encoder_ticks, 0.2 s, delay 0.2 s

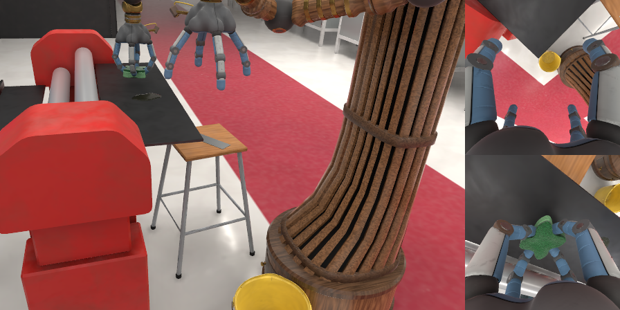R joints -21 91 106 79 86 74 48, 774 -428 949, 1 0 -100, 25 97 0, 39, tips 0 -30 177, 35 0 178, 0 29 177, -36 0 177. L joints -60 70 69 109 -76 -115 47, 638 117 1092, 0 0 -100, 0 -100 0, 195, tips 0 110 179, 110 0 179, 0 -110 179, -110 0 179. Torso joints 369. Camera 944 1140 1390, -32 -83 -46, -94 33 6
1807,3086,3258,2943,3028,2887,2593,39,0,-30,177,35,0,178,0,29,177,-36,0,177,1367,2845,2832,3292,1179,734,2587,195,0,110,179,110,0,179,0,-110,179,-110,0,179,369

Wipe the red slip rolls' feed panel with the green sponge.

1730,3146,3341,3007,2966,2811,2743,24,0,-23,174,22,0,173,0,20,173,-23,0,172,1367,2846,2833,3291,1178,736,2587,195,0,110,179,110,0,179,0,-110,179,-110,0,179,369
